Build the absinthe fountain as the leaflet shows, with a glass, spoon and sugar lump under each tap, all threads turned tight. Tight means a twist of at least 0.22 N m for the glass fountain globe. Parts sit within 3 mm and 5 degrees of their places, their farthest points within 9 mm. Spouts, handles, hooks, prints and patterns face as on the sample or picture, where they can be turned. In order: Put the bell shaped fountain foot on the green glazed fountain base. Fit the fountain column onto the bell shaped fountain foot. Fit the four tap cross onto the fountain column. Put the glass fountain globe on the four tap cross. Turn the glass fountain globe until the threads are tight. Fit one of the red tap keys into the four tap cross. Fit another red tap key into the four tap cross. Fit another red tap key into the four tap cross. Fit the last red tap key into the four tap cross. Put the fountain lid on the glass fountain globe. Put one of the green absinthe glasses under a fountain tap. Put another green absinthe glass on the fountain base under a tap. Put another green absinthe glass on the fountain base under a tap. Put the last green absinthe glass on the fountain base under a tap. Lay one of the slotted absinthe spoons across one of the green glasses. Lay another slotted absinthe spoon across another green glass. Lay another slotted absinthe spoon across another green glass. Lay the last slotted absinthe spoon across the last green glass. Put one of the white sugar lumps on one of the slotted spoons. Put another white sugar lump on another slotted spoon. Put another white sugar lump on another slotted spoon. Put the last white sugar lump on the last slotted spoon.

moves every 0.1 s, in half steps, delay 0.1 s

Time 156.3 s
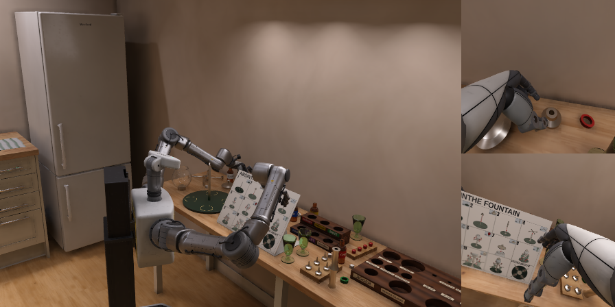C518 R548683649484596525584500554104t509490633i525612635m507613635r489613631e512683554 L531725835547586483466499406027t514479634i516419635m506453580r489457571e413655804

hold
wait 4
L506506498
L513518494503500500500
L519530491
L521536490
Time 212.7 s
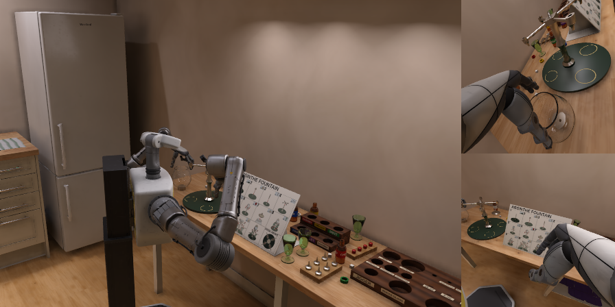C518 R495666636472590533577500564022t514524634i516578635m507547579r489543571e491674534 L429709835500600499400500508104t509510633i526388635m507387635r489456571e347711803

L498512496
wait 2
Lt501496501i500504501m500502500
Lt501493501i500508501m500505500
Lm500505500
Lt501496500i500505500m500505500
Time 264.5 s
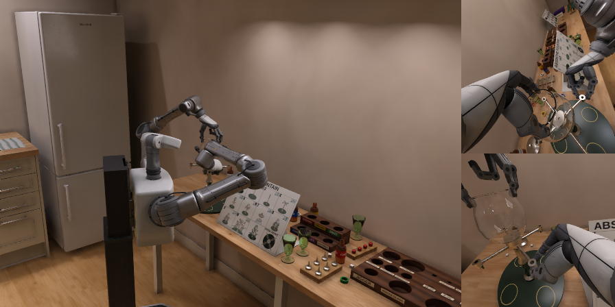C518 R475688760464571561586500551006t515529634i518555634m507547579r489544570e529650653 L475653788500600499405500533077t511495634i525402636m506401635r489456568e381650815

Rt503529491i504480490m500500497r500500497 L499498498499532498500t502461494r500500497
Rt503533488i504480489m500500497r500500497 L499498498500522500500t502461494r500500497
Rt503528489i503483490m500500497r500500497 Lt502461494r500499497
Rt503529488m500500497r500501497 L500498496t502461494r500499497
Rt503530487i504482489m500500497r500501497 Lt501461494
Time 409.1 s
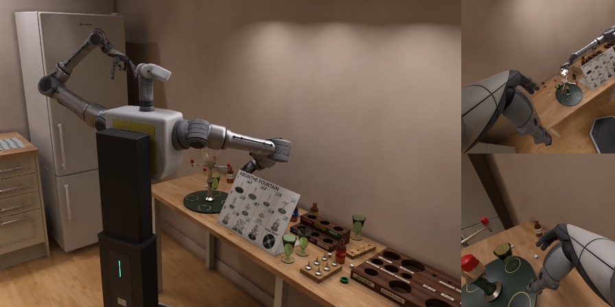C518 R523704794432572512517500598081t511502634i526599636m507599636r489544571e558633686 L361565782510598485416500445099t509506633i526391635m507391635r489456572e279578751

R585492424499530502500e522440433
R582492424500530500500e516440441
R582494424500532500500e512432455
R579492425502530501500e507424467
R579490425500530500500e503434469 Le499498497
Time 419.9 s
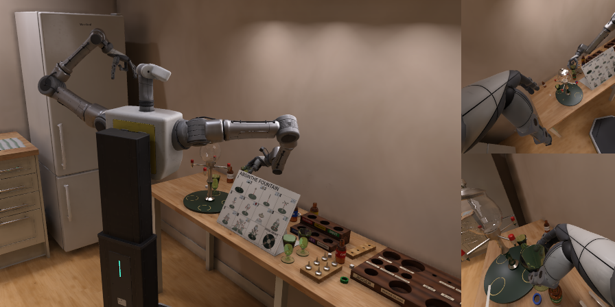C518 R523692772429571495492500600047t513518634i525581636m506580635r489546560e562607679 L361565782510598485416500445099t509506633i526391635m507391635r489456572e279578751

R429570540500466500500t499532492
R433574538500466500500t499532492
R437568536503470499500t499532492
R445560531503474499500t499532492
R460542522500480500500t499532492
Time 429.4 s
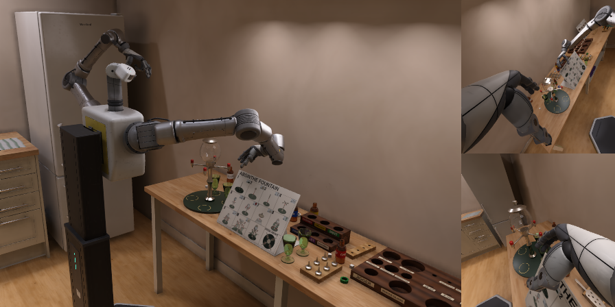C518 R518663732430572499499500600069t512508634i526593636m507593635r489543571e517592638 L376565790503598482401500486099t509506633i526391635m507391635r489456572e288578797

E552545
hold
hold
hold
hold
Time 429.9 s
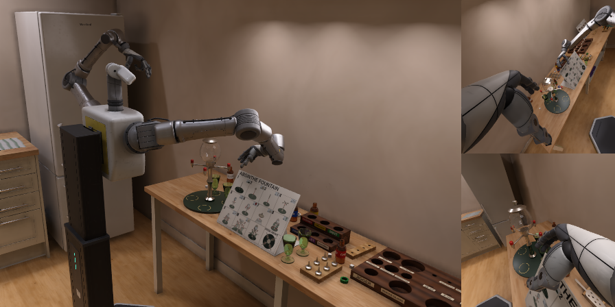C518 R518663732430572499499500600069t512508634i526593636m507593635r489543571e517592638 L376565791503598482401500486099t509506633i526391635m507391635r489456572e288578797

hold
hold
R506500483502506501500t500499500m500501500
R514500465501512503500t499496500i500504500m500505500
R524502438502520505500t499494500i500506500m500506500
R533504418503528508500m500505500
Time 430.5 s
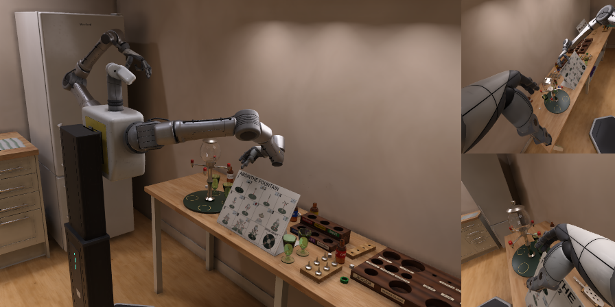C518 R520663729430571503504500600071t511507634i526594636m507595635r489543571e517592634 L376566791503598482401500486099t509506633i526391635m507391635r489456572e288578797

R539508406503532508500
R541508400505534509500
R541508400504534511500
R540508404502534510500
R540512404503536508500
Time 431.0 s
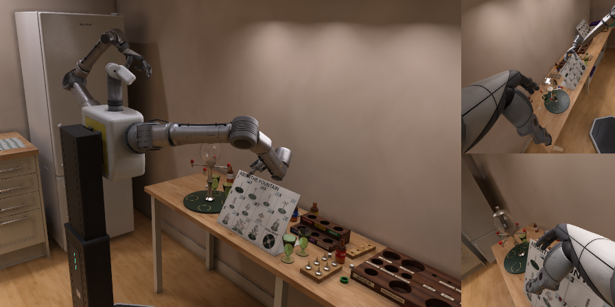C518 R531665703429564529536498593081t511503634i526599636m507600635r489543571e511593603 L376565790503598482401500486099t509506633i526391635m507391635r489456572e288578797

R537514405505534509500e468498430
R534520406505534509500
R535526410506534507500
R534534412506534507500
R533540414506536507500
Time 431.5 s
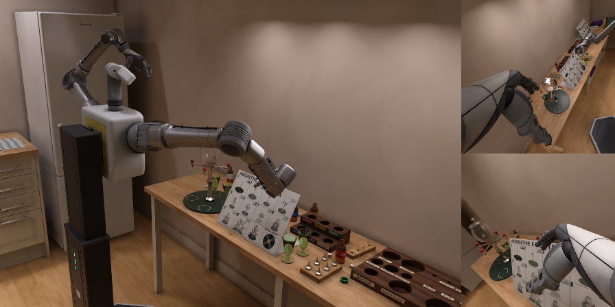C518 R541670681437558552562498578081t511503634i526599636m507600635r489543571e504594589 L376565790503598482401500486099t509506633i526391635m507391635r489456572e288578797

R529546417506536505500
R529550419507534503500
R528556420509534504500
R527562422509536504500
R525564426509536504500e500532496
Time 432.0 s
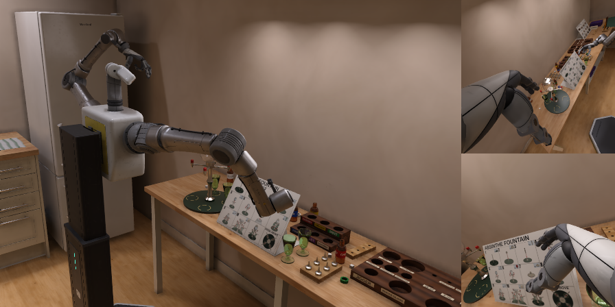C518 R551683658455550574584497554081t511502634i526599636m507600635r489543571e499599580 L377565790503598482401500486099t509506633i526391635m507391635r489456572e288578797

R524564428509536504500e504534502
R526566428507536503500e508544506
R526566428508534502500
R525566430510534502500
R525566430509536504500
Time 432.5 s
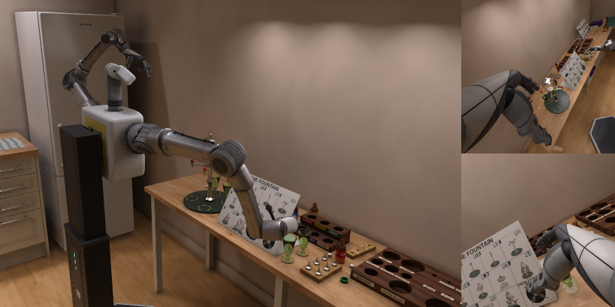C518 R561702636483541590598497520081t511502634i526599636m507600635r489543571e499613579 L377565790503598482401500486099t509506633i526391635m507391635r489456572e288578797

R523560436507534503500
R520554443507530503500
R514540460505522503500
R508524477504514500500
R504512491502508501500
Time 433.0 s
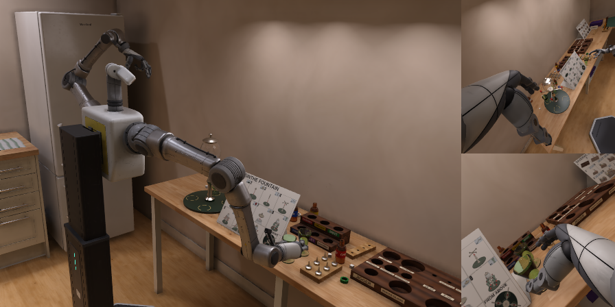C518 R567715622504535594600500495081t511502634i526599636m507600635r489543571e499624580 L377565790503598482401500486099t509506633i526391635m507391635r489456572e288578797

hold
hold
hold
hold
hold
hold
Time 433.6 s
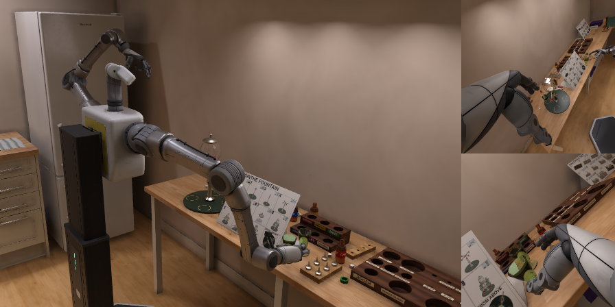C518 R568717620508534594600501492081t511502634i526599636m507600635r489543571e499626581 L377565790503598482401500486099t509506633i526391635m507391635r489456572e288578797

R497496501
R497496503
hold
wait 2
R498504514501500498500
R501510531
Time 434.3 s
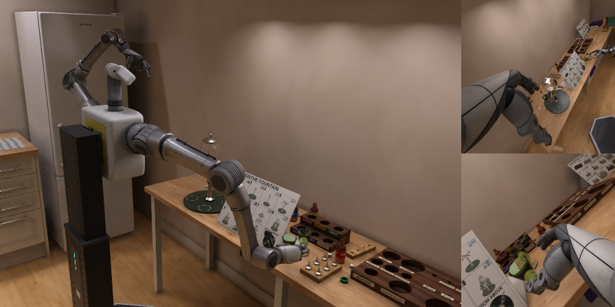C518 R568717621508534594600501492081t511502634i526599636m507600635r489543571e499626581 L377565790503598482401500486099t509506633i526391635m507391635r489456572e288578797

R502516549e513516524
R502518558e515516529
R503516556
R502514547
R499510535
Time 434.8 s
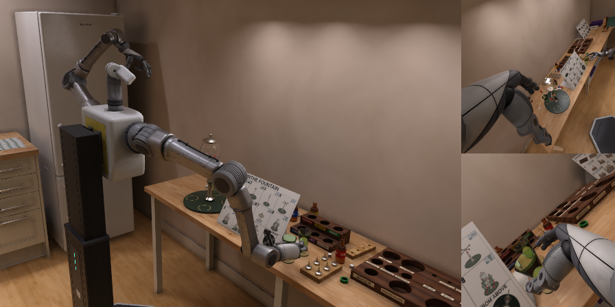C518 R569721633508534594600500492081t511502634i526599636m507600635r489543571e501630586 L377565790503598482401500486099t509506633i526391635m507391635r489456572e288578797

R498506523
R499502511
hold
hold
Rt500502500m500498500
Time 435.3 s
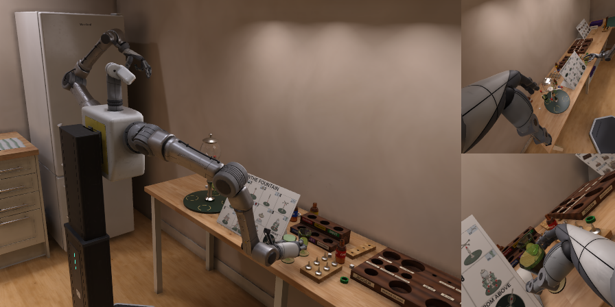C518 R570723639508534594600500492081t511503634i526599636m507600635r489543571e502632588 L377565790503598482401500486099t509506633i526391635m507391635r489456572e288578797

Rt501506500i500497500m500495500
Rm500495500
Rt501505500i500497500m500495500
Rt501505500i500497500m500495500
Rt501505500i500497500m500495500
Rt501505500i500497500m500495500
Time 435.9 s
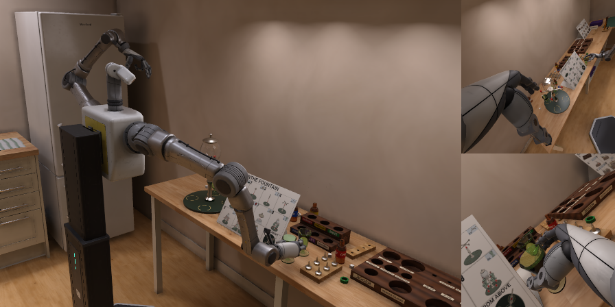C518 R570723639508534594600500492067t512511634i526595636m507592635r489543571e502631588 L377565790503598482401500486099t509506633i526391635m507391635r489456572e288578797

Rt501505500i500496500m500495500
Rm500495500
Rt501504500i500496500m500495500
Ri500496500m500495500
Rt501503501i500496500m500495500
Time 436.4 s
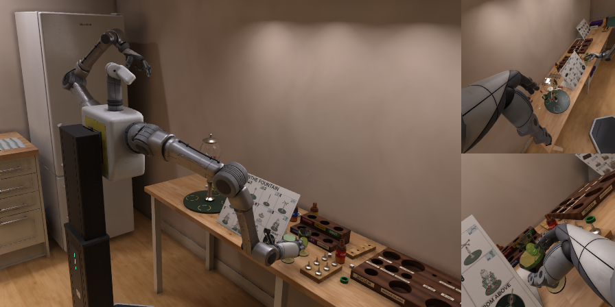C518 R570723639508534594600500492053t513517634i526589636m507584635r489543571e502631588 L377565790503598482401500486099t509506633i526391635m507391635r489456572e288578797

Rt500499500i500495500m500499500
Ri500495500
Rt500499500i500495500m500501500
Rt501512499i499496499m500494499r500500499
Rt502525496i499491498m500488497r500500497
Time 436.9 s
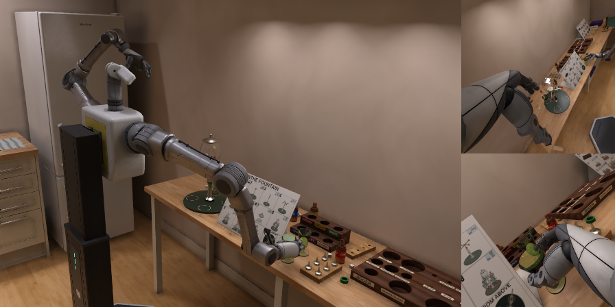C518 R570723639508534594600500492050t513517634i526584636m507582635r489543571e502631588 L377565790503598482401500486099t509506633i526391635m507391635r489456572e288578797

Rt503534492i499486497m499485495
Rt503531492i499485497m499485495r500500497
Rt503532491i498483497m499483495r500500497
Rt503532491r500500497
Rt503532491r500500497
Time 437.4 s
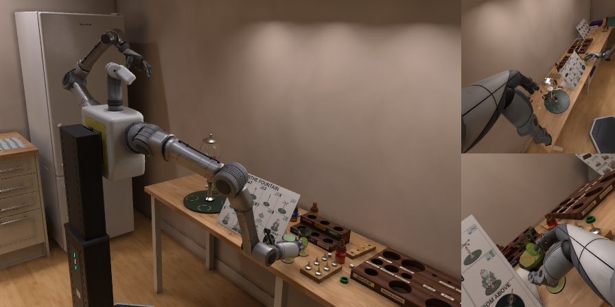C518 R570723639508534594600500492047t513519634i525584635m507581635r489543566e502631588 L377565790503598482401500486099t509506633i526391635m507391635r489456572e288578797

Rt502532491m500484495r500501497
R498494499t502532491r500501497
R496480498t502532491
R498466495t502532492r500501498
R497462479501498498500t502532492
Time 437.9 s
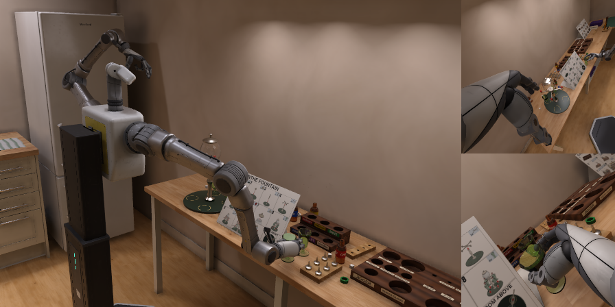C518 R570720638508534594600500491047t513519634i525584635m507581635r489545562e502628587 L377565790502598482401500486099t509506633i526391635m507391635r489456572e288578797

R493462462t502532491r500501499
R492468441500498500500t502532491i499484497r500502499
R490474431t502532491
R479478451500498500500t502532491
R467480481500496500500t502532491e493474486
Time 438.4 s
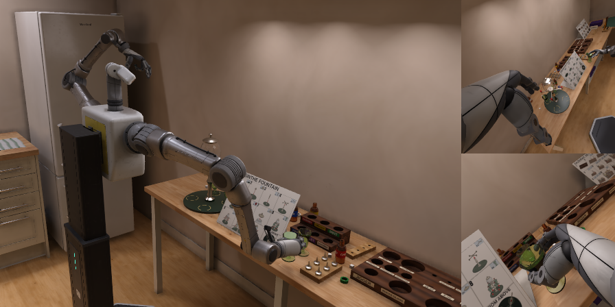C518 R568713626507534594600500493047t513519634i526584635m507581635r489547560e499623581 L377565790503598482401500486099t509506633i526391635m507391635r489456572e288578797

R449484516500496500500t502532491e499470493
R434486547t502532491
R430488567500496500500t502532491
R427492579t502532491
R428494586502496501500t501532491
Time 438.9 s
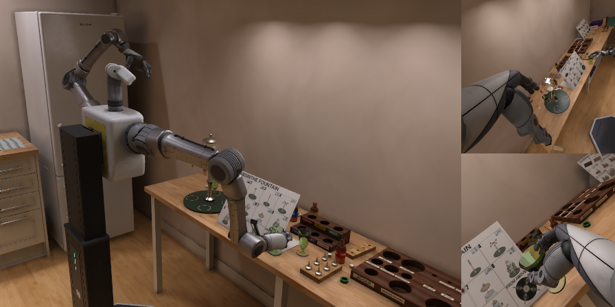C518 R553710635505535594600500495047t513519634i526584635m507581635r489547560e498615578 L377565790502598482401500486099t509506633i526391635m507391635r489456572e288578797

R428496586502494501500t501532491
R430494585t501532491e512502517
R429496584500496500500t501532491
R430496586500496500500t501532491
R430494586500496500500t501532491
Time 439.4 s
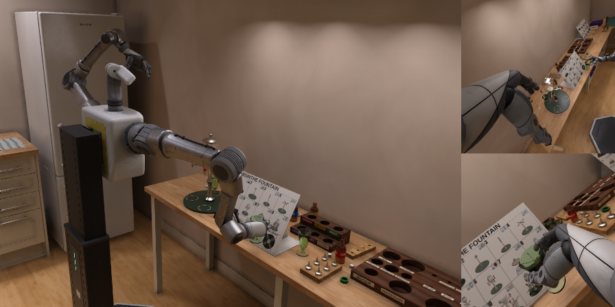C518 R533710659502534594600500498047t513519634i526584635m507581635r489547560e500615580 L377565790502598482401500486099t509506633i526391635m507391635r489456572e288578797

R428494586500494500500t501532491
R429496584t501532491e520530538
R429496584503496499500t501532491e525532547
R430496585502496501500t501532491
R430496585500496500500t501532491
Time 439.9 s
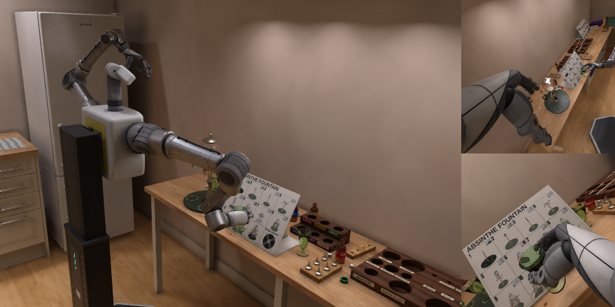C518 R514709682499534594600500501047t513519634i526584635m507581635r489547560e505622589 L377565790503598482401500486099t509506633i526391635m507391635r489456572e288578797

R429494584500496500500t501532491
R429496584500496500500t501532491e517548563
R429496584502496501500t501532491e516550571
R429496584502496501500t501532491e511552576
R430496585500496500500t501532491e506554578
